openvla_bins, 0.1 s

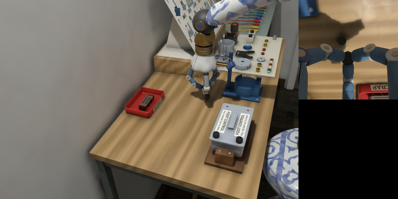R 195 -37 1013, 10 80 59, -86 37 -36, 12, tips 0 -14 132, 12 7 132, -12 7 132. Base. Camera 638, -10 -80 -59

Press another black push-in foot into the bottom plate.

137 130 111 128 136 134 0 128 128 128 128 128 128 128 128 128 128 128 128
